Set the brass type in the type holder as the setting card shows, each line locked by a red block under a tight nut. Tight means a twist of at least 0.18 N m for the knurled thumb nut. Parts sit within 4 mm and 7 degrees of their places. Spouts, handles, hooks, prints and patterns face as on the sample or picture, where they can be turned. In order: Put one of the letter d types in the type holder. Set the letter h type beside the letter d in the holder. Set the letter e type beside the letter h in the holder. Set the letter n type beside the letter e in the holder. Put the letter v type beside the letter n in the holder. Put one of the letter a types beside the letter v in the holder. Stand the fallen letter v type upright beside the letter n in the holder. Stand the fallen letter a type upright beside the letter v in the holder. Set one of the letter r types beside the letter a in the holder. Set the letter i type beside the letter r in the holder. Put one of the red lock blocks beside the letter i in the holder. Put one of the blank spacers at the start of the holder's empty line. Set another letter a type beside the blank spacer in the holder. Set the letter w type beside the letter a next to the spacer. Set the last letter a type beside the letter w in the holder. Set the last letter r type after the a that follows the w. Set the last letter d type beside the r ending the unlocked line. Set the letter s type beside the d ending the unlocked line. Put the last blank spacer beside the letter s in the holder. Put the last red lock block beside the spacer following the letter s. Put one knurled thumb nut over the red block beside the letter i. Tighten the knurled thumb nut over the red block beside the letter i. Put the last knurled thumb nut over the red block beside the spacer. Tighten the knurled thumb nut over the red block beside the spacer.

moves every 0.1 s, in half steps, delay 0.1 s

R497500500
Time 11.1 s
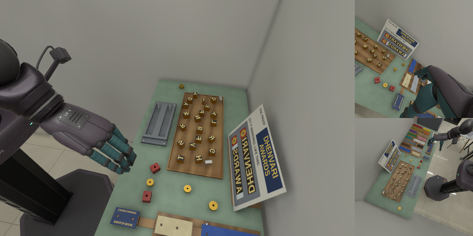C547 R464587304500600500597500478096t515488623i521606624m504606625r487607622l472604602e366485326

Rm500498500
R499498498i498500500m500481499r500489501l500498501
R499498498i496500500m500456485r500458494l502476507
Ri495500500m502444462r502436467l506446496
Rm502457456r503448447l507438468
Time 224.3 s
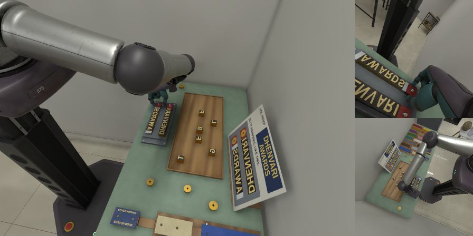C547 R482644405500600500402500518018t515524625i515569625m506545564r490542558l479541552e483552330

R497460497m500500506r500497504l501498503
R497462497m500500506r500499506l500499505
R497468500m500500505
R497480500m500499504r500501503l500500503
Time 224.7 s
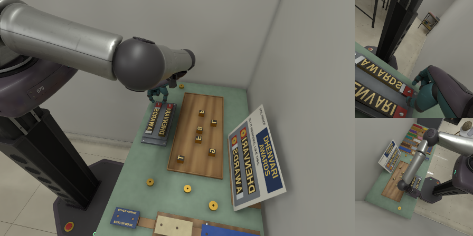C547 R482638405501600500402500518020t515523624i515571625m506544570r490539562l479539556e484548329

Rr500500502
Rm500500502r500500502l501500502
hold
R499498498
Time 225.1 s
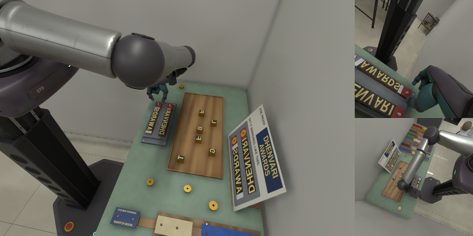C547 R482637405500600500402500518019t515523624i515571625m506543574r490540566l479539560e484547329

hold
Rt500499500i500501500m500500501
Rt500492502i501510502m499501510
Rt500480502i502519502m498514535
Rt500471499i505529499m498542547
Rt501473497i507525497m500554540
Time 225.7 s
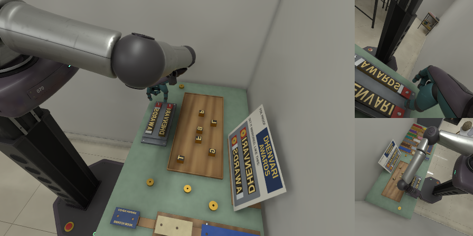C547 R482637405500600500402500518052t515505626i517590627m505555608r490540566l479539560e484547329

Ri506516497m502548518
Rm502527503
Rm501513499
Ri501500500
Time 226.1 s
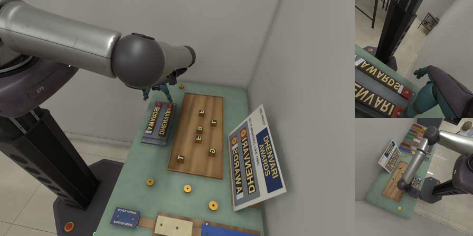C547 R482637405500600500402500518096t515488623i523606624m506604626r490540566l479539560e484547329

R498492501500504500500t500516501i501489501m500489499
R501480504500508500500i500488501m500488500
R507472512500522500500t500514501i500487501m500489500e497496487
R515474524502542499500t499511500i500489500m500488500
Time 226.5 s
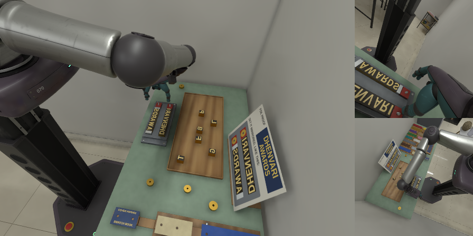C547 R483634406500600500402500522076t515503624i524593626m506594625r490540566l479539560e484546328

R526484538502564499500t500513500i500489500m500488500
R534492552502580499500t500513500i500490500m500488500
R542498561500592500500t500511500i500489500m500488500
R544504567500598500500t500498500i500497500m500496500e497502490
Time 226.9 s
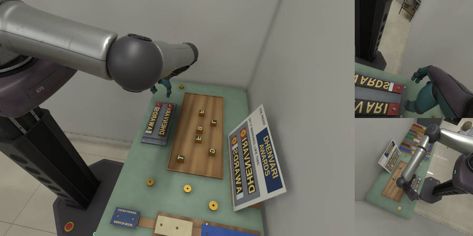C547 R487633412501600500415501553051t515516625i524582626m506582625r490540566l479539560e483546325

R545508569502600499500t500503499i500498499m500497499r500500499l500500499
R547512570502600499500t500502500i500495500m500496500r500500501l500500501
R545512569502598499500t500503500i500497500m500498500r500501500l500501500
R545514569502598499500t500505499i500495499m500496499r500501498l500501498
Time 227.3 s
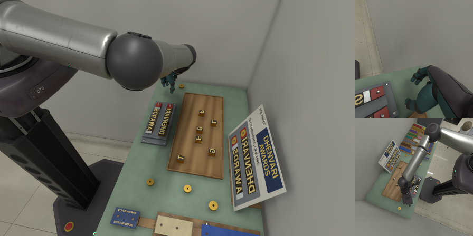C547 R496635425500600499463501593041t515519624i524575626m506575625r490540566l479539560e484543326

R541516567502594499500t500501500i500499500m500499500r501500500l501500500
R538516562503588497500t500505499i500497499m500497499r500500499l500500499
R531516557503582497500t500501500i500500501m500500501r500499501l500499501
R530514553502574499500t500505500i500497500m500498500r499500499l500500499
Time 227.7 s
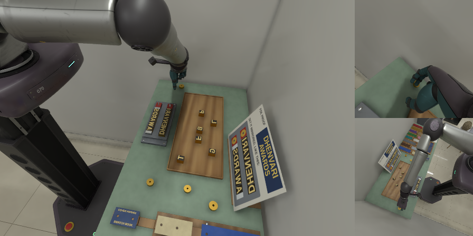C547 R502638435500600498513502599035t515523624i524573625m506573625r490540565l479539559e487526345

R533508550503570497500t500498501i500500501m500500501r500500501l500500501
R538506547502568496500
R537510542501566494500i500501500
R531514534501554494500
